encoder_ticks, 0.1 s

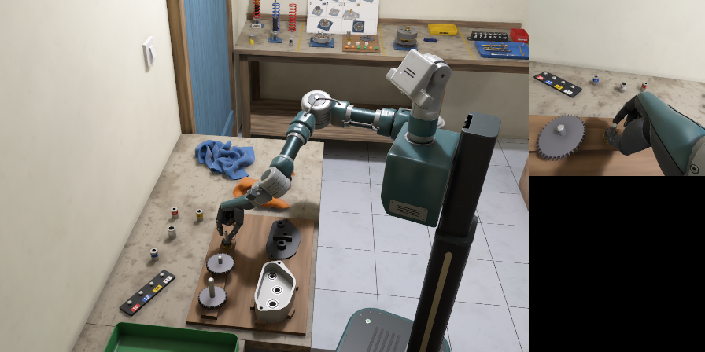R joints 93 -2 -106 92 -136 62 -58, 522 269 81, 6 43 -90, 100 -3 5, 6, tips 15 32 124, 15 62 125, 6 43 74, -10 40 66, -22 39 60. Torso joints 602. Base. Camera -101 1266 1128, 36 -73 -58, -90 -44 -1
3104,2024,844,3089,498,2753,1390,6,15,32,124,15,62,125,6,43,74,-10,40,66,-22,39,60,602,0,0,2048

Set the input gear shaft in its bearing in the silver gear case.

3102,2025,844,3090,494,2753,1391,2,15,35,124,15,58,126,6,44,74,-10,41,66,-22,39,60,602,0,0,2048
